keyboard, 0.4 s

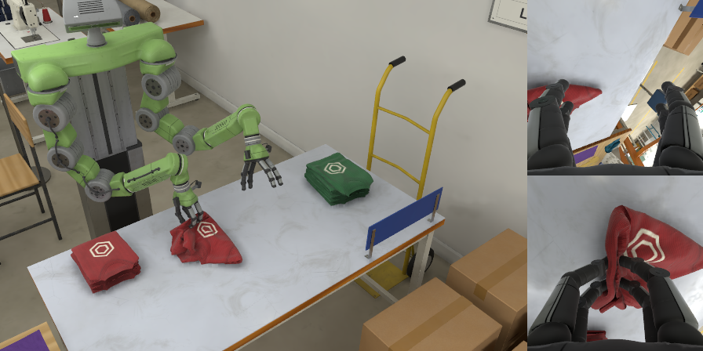R -280 1249 1502, 15 99 -8, 82 -17 -55, 4, tips 19 -9 146, 18 12 147, -18 10 146, -18 -11 146. L -14 1092 1523, 19 85 -49, 74 -45 -50, 126, tips 19 74 147, 18 -74 146, -18 -74 146, -18 74 147. Base. Camera 1322, 0 57 82, 100 1 0

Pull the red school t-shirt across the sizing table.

R> a6 f21 w33 k1 e1 j1 x4
